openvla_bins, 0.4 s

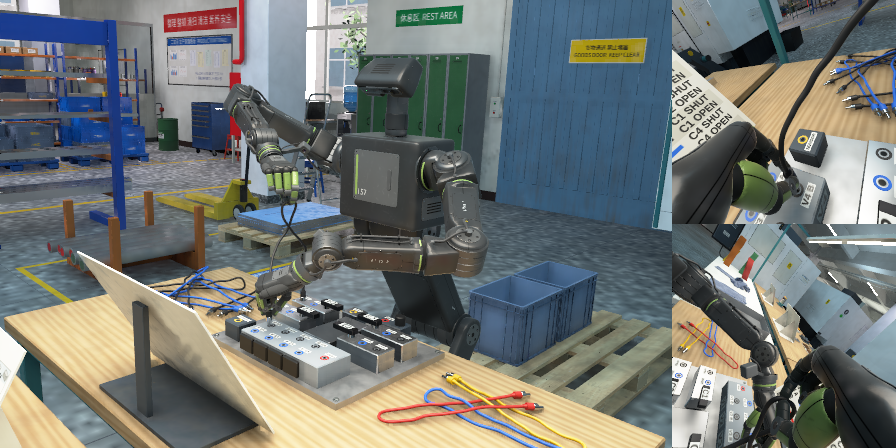R -106 -42 1439, 14 98 -17, 35 -21 -91, 0, tips 18 36 106, 19 52 108, 6 45 63, -10 43 56, -22 41 51. L -148 199 1399, -15 85 51, 99 16 2, 0, tips 19 -39 123, 16 -62 126, 6 -45 62, -10 -43 56, -22 -41 51. Base. Camera 612, 3 -97 -23

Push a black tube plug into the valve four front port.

136 118 143 128 128 128 0 128 128 128 128 128 128 128 128 128 128 128 128 128 128 128 129 105 111 128 128 128 0 128 128 128 128 128 128 128 128 128 128 128 128 128 128 128 128 128 128
